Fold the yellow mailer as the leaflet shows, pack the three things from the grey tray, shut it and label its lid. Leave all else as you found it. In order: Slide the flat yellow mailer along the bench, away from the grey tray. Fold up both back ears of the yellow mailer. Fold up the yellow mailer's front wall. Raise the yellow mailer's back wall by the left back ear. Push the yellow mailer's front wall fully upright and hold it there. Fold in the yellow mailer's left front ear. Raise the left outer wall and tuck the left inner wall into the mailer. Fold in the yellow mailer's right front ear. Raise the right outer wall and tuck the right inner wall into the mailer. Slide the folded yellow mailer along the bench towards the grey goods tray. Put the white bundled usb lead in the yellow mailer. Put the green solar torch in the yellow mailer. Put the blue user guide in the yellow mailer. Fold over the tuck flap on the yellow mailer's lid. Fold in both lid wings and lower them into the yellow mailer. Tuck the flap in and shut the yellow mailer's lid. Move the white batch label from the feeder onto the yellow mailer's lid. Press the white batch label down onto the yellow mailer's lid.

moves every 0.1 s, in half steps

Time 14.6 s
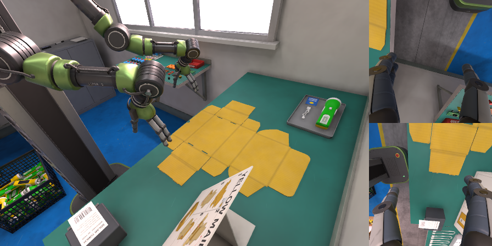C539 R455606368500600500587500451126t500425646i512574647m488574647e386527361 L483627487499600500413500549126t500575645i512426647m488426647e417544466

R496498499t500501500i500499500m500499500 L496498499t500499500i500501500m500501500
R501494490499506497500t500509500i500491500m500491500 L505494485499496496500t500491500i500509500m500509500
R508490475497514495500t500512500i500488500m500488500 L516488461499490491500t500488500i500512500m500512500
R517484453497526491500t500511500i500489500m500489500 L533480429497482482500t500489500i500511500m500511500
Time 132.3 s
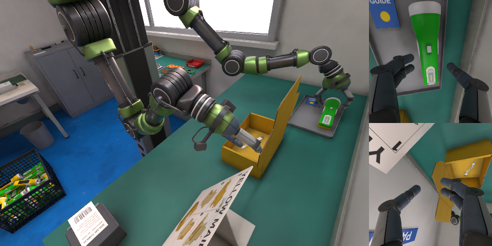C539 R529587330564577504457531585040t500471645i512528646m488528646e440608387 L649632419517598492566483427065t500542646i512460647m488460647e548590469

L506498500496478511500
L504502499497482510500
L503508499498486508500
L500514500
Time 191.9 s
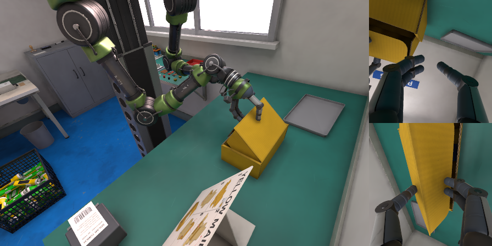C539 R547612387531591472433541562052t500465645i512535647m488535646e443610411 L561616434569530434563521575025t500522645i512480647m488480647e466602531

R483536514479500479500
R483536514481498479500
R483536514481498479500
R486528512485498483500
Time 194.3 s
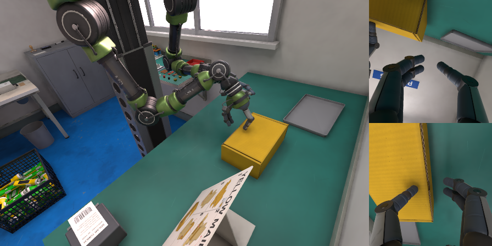C539 R539626394505600495426508567050t500466644i512533646m488533647e445610410 L561616434569530434563521575025t500522645i512480647m488480647e466602531

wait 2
Rt500501500
R498492499e498494499 L498490499e498492499
R498480499t500500501e498480499 L498478499e498480499
R498462499e498464499 L498462499e498462499
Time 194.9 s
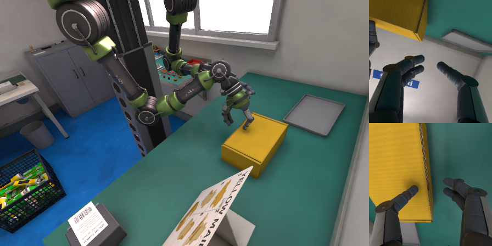C539 R539626394505600495426507567049t500467645i512533646m488533647e445609410 L561615434568530434563521575025t500522645i512480647m488480647e466602531

R498444499t500499501m500501500e500450500 L497446501e498450499
R497430501t500499500i500501500e504442499 L497432501e498444499
R497428501t500499500e504440499 L497430501e498442499
R497434501e502442501 L497434501e500442500
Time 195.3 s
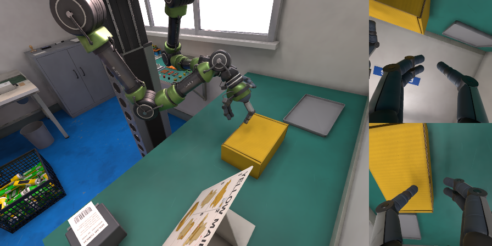C539 R539616394505600495426507567051t500466645i512534646m488534647e446600409 L561605434568530434563522575025t500522645i512480647m488480647e466593530

R497440501e500442500 L498440499e500442500
R498440499e500442500 L498440499e500442500
R498442499e498442499 L498440499e500442500
R498442499e500442500 L498440499e499442502
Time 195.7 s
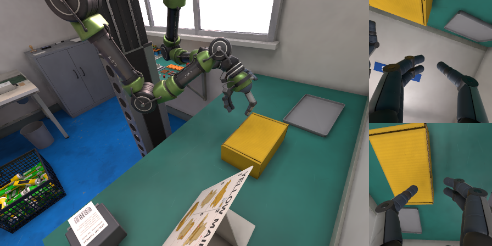C539 R539606394505600495426507567051t500465645i512534646m488534647e446591410 L562596434568530434563522575025t500522645i512480647m488480647e466584530

R497444501e498442499 L497442501e499442502
R496442501e498442499 L497440501e499442502
R496442501e498442499 L496442501e499442502
R496448501e496444501 L496448501e499442502
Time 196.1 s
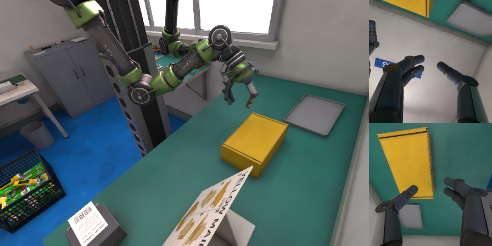C539 R539598394505600495426507567051t500465645i512534646m488534647e446582410 L562587434569530434563522575025t500522645i512480647m488480647e466575530

R498462499e494452500 L496462499e499448502
hold
R498490499
hold
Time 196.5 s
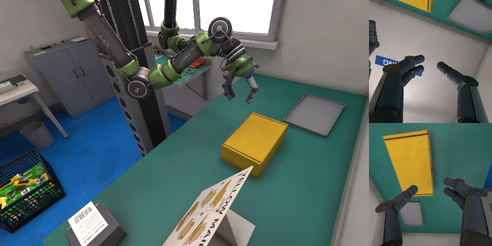C539 R539593394505600495426507567051t500465645i512534646m488534647e445576409 L561582434568530434563521575025t500522645i512480647m488480647e466569531

hold
R472502483506504500500t500506500i500494500m500494500 L502504492484494510500t500506500i500494500m500493500
R443508461515508500500t500512500i500488500m500488500 L506512481470486522500i500493500
R403516436523514501500t500512500m500488500 L511522466450474539500
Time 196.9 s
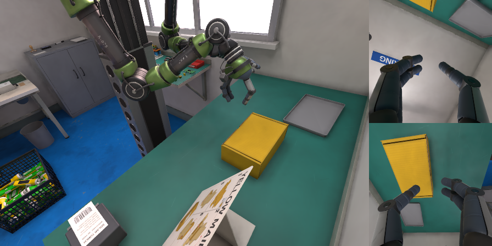C539 R535594391505600499428504569037t500473645i512527646m488527647e443576409 L562583432569528434558532575035t500526645i512475647m488475647e467569529

R377520417529520501500t500503500i500498500m500497500 L512528454438466550500
R359522409531524501500t500511497i500492498m500491498 L515534446431460558500t500501500
R351522407532528499500t500502500i500499500m500498500 L517534445430458562500
R348520410530532499500t500510497i500492498m500492498 L518536443432454564500
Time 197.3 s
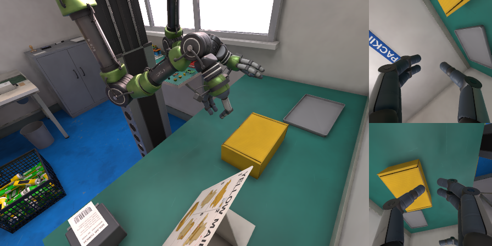C539 R513597377506599516437491578023t500480644i512521646m488520646e428579406 L565589424575526439527572564038t500528645i512473647m488473647e473574521

R347518412528536496500t500497501i500500501m500501500 L518534443435452566500
R346518416526540496500t500497501 L517534440439450569500
R344516417525542495500m500503501 L517534440442448570500
R343516419521546494500 L517532438446446571500
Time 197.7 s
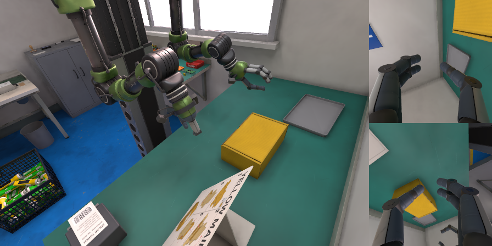C539 R489600363513595529455480587025t500478645i512521646m488521646e414580411 L569595415579536451481591536038t500528645i512473647m488473647e480578508

R340514421519550493500 L519530439450444572500
R339514424516554490500 L520528437455442576500
R338514428514556488500 L518526436459442577500
R337514432512558487500 L518526436467440580500
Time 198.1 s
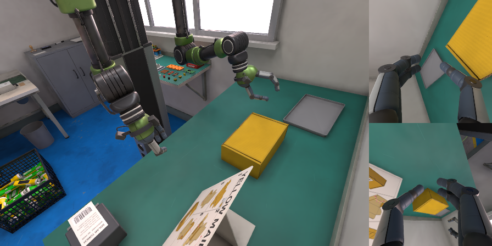C539 R468602352526591532477474594026t500478645i512521646m488521646e411579421 L572599406576553463444583505038t500528645i512473647m488473647e490580493

R336514436511560487500 L518524436472440581500
R332514441507564483500 L519522439478440583500
R331512445503564482500 L517518438484440585500
R330510449498564480500 L516514442492440586500
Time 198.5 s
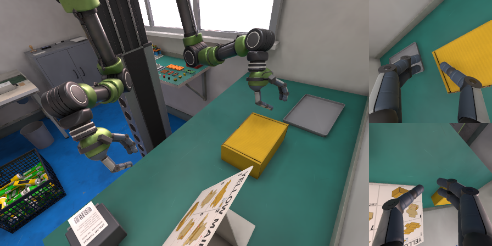C539 R439604341547585523510469595026t500478645i512521646m488521646e416579426 L574605395552582478416544468038t500528645i512473647m488473647e503578477

R329510450493562481500 L514512448498442585500
R328510454490562480500 L512508456501448576500
R327508458488560479500 L508504467503456564500
R325506462483558480500 L504500480503472543500
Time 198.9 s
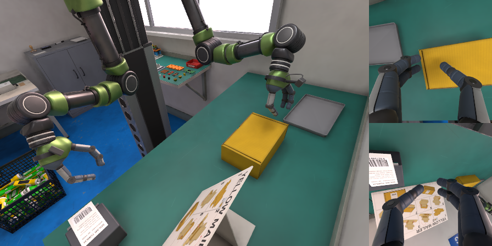C539 R413606333561579501537470588026t500478645i512521646m488521646e423579423 L576607388520597489418510444038t500528645i512473647m488473647e518571464

R326504466479554481500
R343502474478546483500
R370502480481538488500
R414500488488526492500
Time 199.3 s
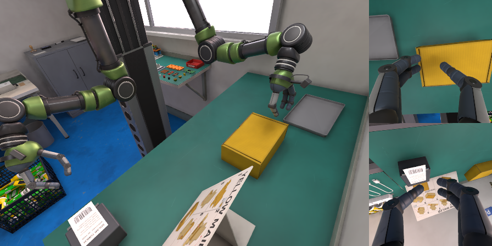C539 R389606328566572477555475579026t500478645i512521646m488521646e422580415 L576606387514598490420505441038t500528645i512473647m488473647e521570462

R454500494492514498500
hold
hold
hold
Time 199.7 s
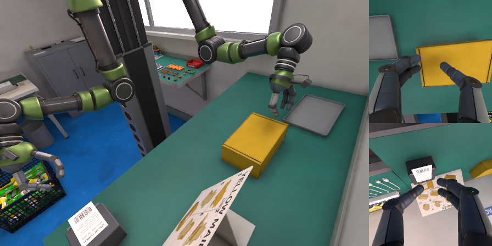C539 R386606327565571472559476578026t500478645i512521646m488521646e421580414 L576607387514598490419505441038t500528645i512473647m488473647e521570462

hold
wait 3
L501500504
hold
hold
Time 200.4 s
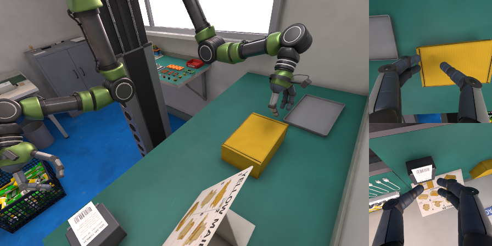C539 R386606327565571473559476578026t500478645i512521646m488521646e421580414 L576607388514598490419505441038t500528645i512473647m488473647e521570462

hold
hold
R501510498506506487500
R502522492514512475500
R502538488523518459500
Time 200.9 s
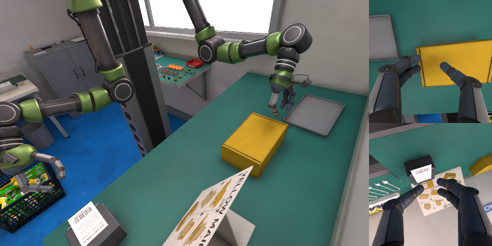C539 R386608326569567473559469574026t500478645i512521646m488521646e420580413 L576607388514598490419505441038t500528645i512473647m488473647e521570462

R501548484533524449500
R501552484539526443500
R503554482542528440500
R505554485544530440500
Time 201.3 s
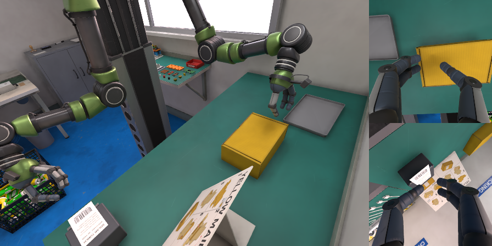C539 R387616323584548474554437556026t500478645i512521646m488521646e414580407 L576607388514598490419505441038t500528645i512473647m488473647e521570462

R505552485547530444500
R504552487548528446500
R506550487550526447500
R508550488552526447500
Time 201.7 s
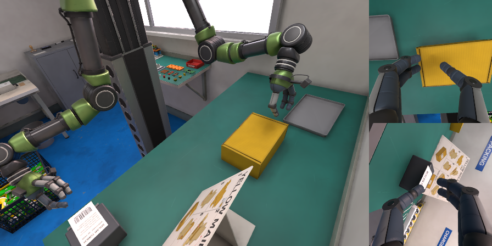C539 R388624320591528471537411529026t500478645i512521646m488521646e407579401 L576607388514598490419505441038t500528645i512473647m488473647e521570462

R508548488553526452500
R512542489551524457500
R516534488542518465500
R524522489529512475500
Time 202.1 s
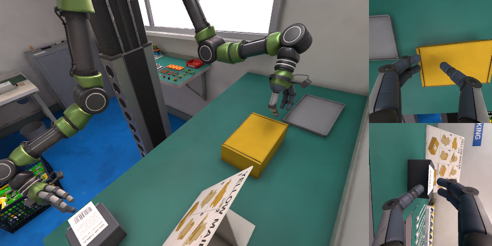C539 R390631318593515465516401500026t500478645i512521646m488521646e401578395 L576607387514598490419505441038t500528645i512473647m488473647e521570462

R531512489515506486500
R535504488504502493500
R538502487499500496500
R535500490
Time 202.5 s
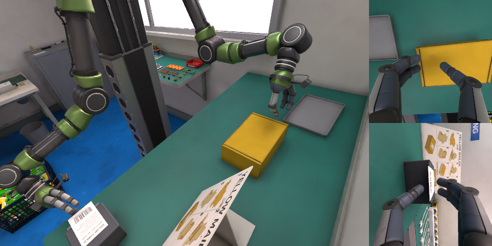C539 R396632316593512464511401496026t500478645i512521646m488521646e401577394 L576607388514598490419505441038t500528645i512473647m488473647e521570462

R528500492499500497500
R518500495
hold
hold
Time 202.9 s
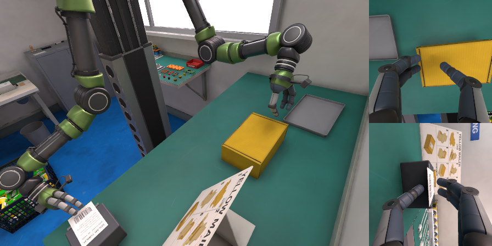C539 R399632314593511464510401496026t500478645i512521646m488521646e403578394 L576607387514598490419505441038t500528645i512473647m488473647e521570462

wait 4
R501496503
L499498502
hold
hold
Rt500503500i500496500m500496500
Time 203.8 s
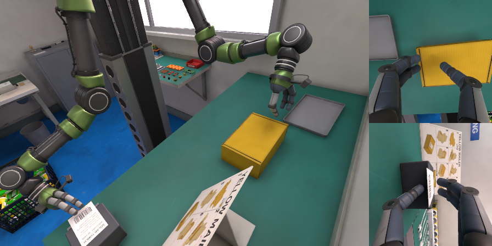C539 R399632314593511464510401496026t500478645i512521646m488521646e403578394 L576607387514598490419505441038t500528645i512473647m488473647e521570462

Rt500504500
Rt500504500i500495500m500495500
Rt500504500i500495500m500495500
Rt500504500i500495500m500495500
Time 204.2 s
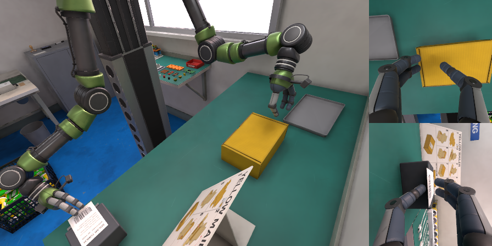C539 R399632314593511464510401496015t500483645i512515646m488516646e403578394 L576607387514598490419505441038t500528645i512473647m488473647e521570462

Rt500504500i500495500m500495500
Rt500504500i500495500m500495500
Rt500504500i500495500m500495500
Rt500504500i500495500m500495500
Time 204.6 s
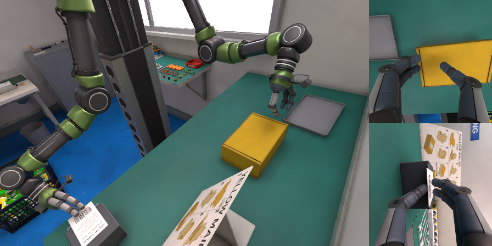C539 R399632314593511464510401496005t500487645i512510647m488510647e403578394 L576607387514598490419505441038t500528645i512473647m488473647e521570462

Rt500504500i500495500m500495500
Rt500504500i500495500m500495500
Rt500504500m500496500
Rt500504500i500499500
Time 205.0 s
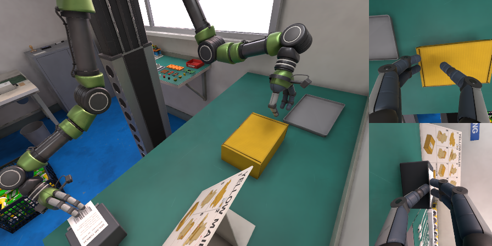C539 R399632314593511464510401496000t500491646i512507647m488506647e403578394 L576607387514598490419505441038t500528645i512473647m488473647e521570462

Rt500503499i500497499m500498499
Rt500507496i500493496m500494496
Rt500511494i500489495m500490495
Rt500512494i500489495
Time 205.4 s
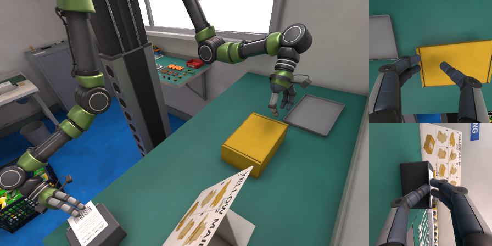C539 R399632314593511464510401496000t500492645i512506647m488505646e403578394 L576607387514598490419505441038t500528645i512473647m488473647e521570462

hold
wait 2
R499498504
R494498506
R487494508499500497500
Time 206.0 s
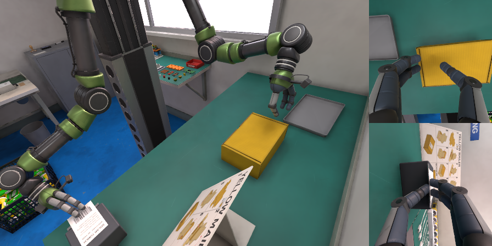C539 R399632314593511464510401496000t500492645i512505646m488505646e403578394 L576607387514598490419505441038t500528645i512473647m488473647e521570462

R477490514
R467486519497500495500
R462480520
R460472521497500495500
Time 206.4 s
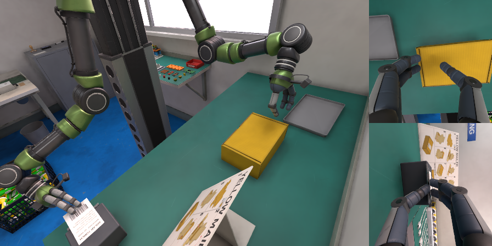C539 R395630317593509464508400497000t500493644i512505646m488505646e401577394 L576606387514598490419505441038t500528645i512473647m488473647e521570462

R455462522
R451454522499500496500
R449446522
R459442523499500497500
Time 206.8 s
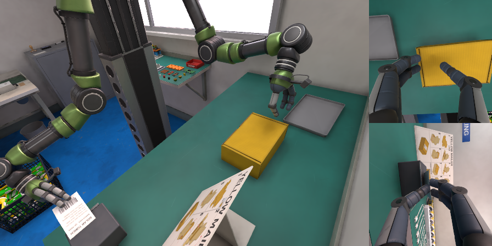C539 R388624319593507464506400497000t500493644i512505646m488505646e399577394 L576607387514598490419505441038t500528645i512473647m488473647e521570462

R502440520496496499500
R553440517496494501500
R600446517499490504500
R627450517505490506500
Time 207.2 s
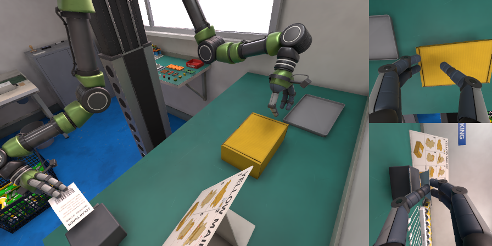C539 R392615322594507466507400499000t500493644i512505646m488505646e404578398 L576606387514598490419506441038t500528645i512473647m488473647e521570462

R640460521510490509500 L501500503
R645468525513490512500
R644474529514490515500
R643476532515490517500
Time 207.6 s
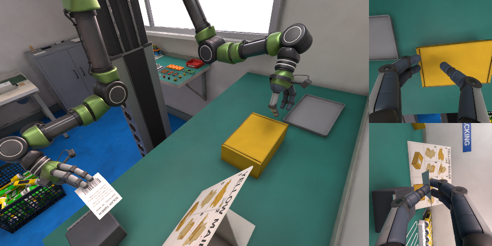C539 R415609325595516472514401493000t500493644i512505646m488505646e416580409 L576607387514598490419505441038t500528645i512473647m488473647e521570462

R644478535515492519500
R644480537514492521500
R643480539512492521500
R642480541510492520500
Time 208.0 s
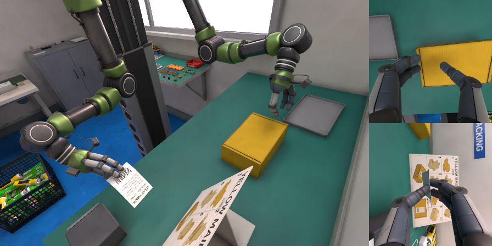C539 R435607330594527477524404486000t500493644i512505646m488505646e421579421 L576607387514598490419505441038t500528645i512473647m488473647e521570462

R642480542509492519500
R641480544505494516500
R640480548503494516500
R639482550502496513500
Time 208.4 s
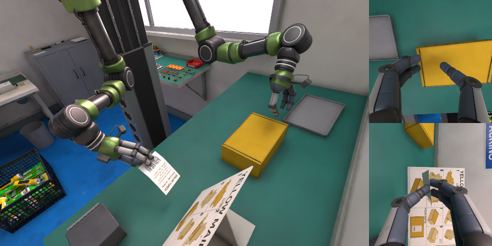C539 R460604338590539483536408483000t500493644i512505646m488505646e417578430 L576607387514598490419505441038t500528645i512473647m488473647e521570462

R638486554499496510500
R638488554498498508500
R637490558495500503500
R636492560494502500500
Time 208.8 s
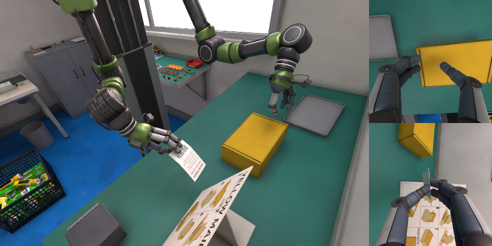C539 R482602346588544484542411484000t500493644i512505646m488505646e408577431 L576607388514598490419505441038t500528645i512473647m488473647e521570462

R635496563492504498500
R637500566492506493500
R636502568491508489500
R635506570490510486500
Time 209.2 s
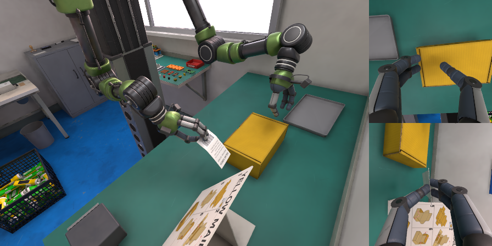C539 R501602355588542480540410487000t500493644i512505646m488505646e401577426 L576607388514598490419505441038t500528645i512473647m488473647e521570462

R633510571489512482500
R632514575490514480500
R628520578489514476500
R625524581489512474500
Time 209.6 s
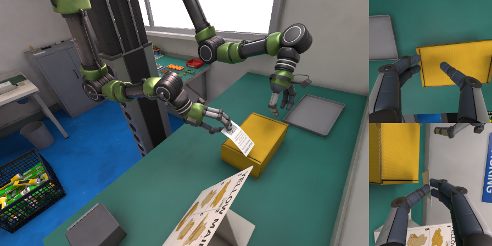C539 R525603367590531470530405490000t500493644i512505646m488505646e401578417 L576607387514598490419505441038t500528645i512473647m488473647e521570462

R625530583490512472500
R617532581492510472500
R585526562494506479500
hold
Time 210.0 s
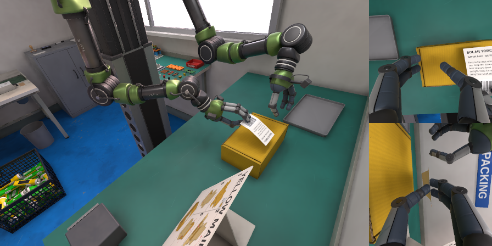C539 R543607379591516463515401493000t500493644i512505646m488505646e409580411 L576607388514598490419505441038t500528645i512473647m488473647e521570462

hold
R503502505501500498500
hold
hold
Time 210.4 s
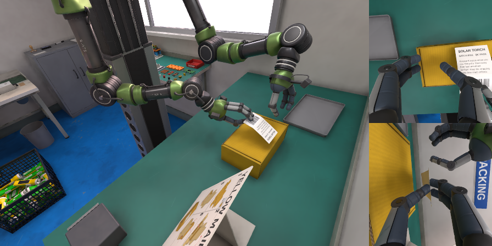C539 R545608381592514462513401494000t500493644i512505646m488505646e410580410 L576607388514598490419505441038t500528645i512473647m488473647e521570462

hold
R500502500t500505498i500495498m500495498 L497502497
R499506502501500503500t500499500i500499500m500499500 L492504493
R497510501505500506500t500498500i500502500m500502500 L487506489
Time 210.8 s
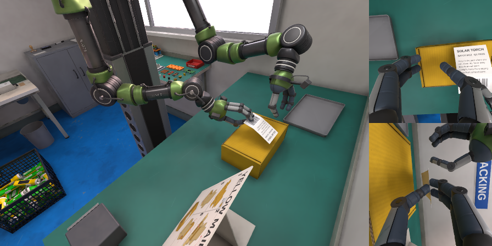C539 R545609381592515463513401493000t500491645i512505647m488505646e410580410 L576607387514598490419505441038t500528645i512473647m488473647e521570462

R497512501506500506500t500497500i500503500m500503500 L483508486
R496514501506500506500t500497500i500504500m500505500 L480510483
R497516501506500508500t500493500i500508500m500508500 L481512481
R497516501508500509500t500492500i500507500 L481512481
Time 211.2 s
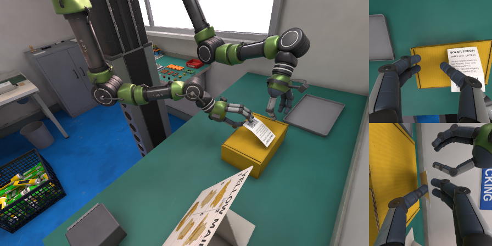C539 R545611381591520463517402490007t500486645i512511646m488511646e411580410 L573609384514598490419505441038t500528645i512473647m488473647e520570461

R497516501508500509500t500492500m500505500 L481512481
R495514503508500509500t500494501 L479512479
R495512503508500509500 L476514478
R497510503508500509500i500501500 L474516475
